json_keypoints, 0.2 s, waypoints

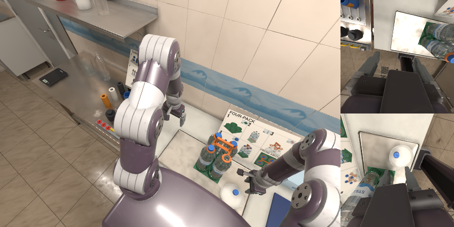R 360 -201 203, 0 0 -100, -94 -35 0, 42. L 401 278 378, 1 0 -100, -1 -100 0, 94. Base. Camera 4 40 1062, 49 32 -81, 55 -84 0
{"right": {"points": [360.5, -201.7, 323.0, 389.1, -190.3, 202.9, 330.9, -211.8, 203.1]}, "left": {"points": [400.1, 278.0, 497.8, 400.6, 221.1, 377.8, 402.1, 334.8, 377.8]}, "base": [0.0, 0.0, 0.000]}

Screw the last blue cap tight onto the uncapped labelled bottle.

{"right": {"points": [360.5, -201.0, 263.1, 383.4, -180.5, 143.0, 337.4, -222.3, 143.2]}, "left": {"points": [400.1, 278.1, 497.7, 400.4, 221.1, 377.7, 402.0, 335.1, 377.8]}}
